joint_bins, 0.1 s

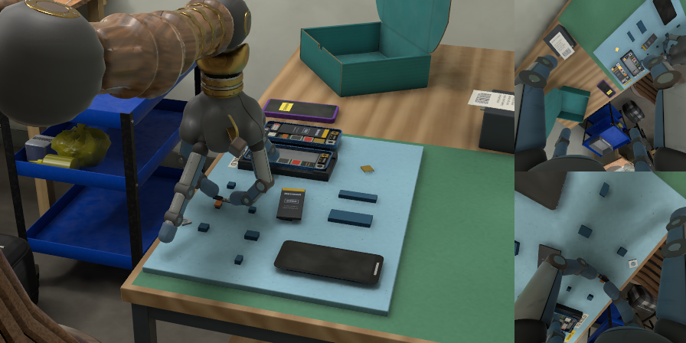R joints 34 83 -105 120 75 -79 -72, 530 -48 34, 1 2 -100, -94 34 0, 23, tips 0 -21 163, 143 0 161, 0 22 163, -143 0 161. L joints -38 110 79 81 -109 -104 42, 738 283 450, 0 0 -100, 0 -100 0, 195, tips 0 110 179, 110 0 179, 0 -110 179, -110 0 179. Torso joints 337. Camera 794 -1040 629, -19 86 -47, 98 22 1

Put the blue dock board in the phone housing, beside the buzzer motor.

120 127 131 125 129 126 157 28 128 128 128 128 128 128 128 128 128 128 128 128 128 128 128 128 128 128 128 255 128 128 128 128 128 128 128 128 128 128 128 128 129
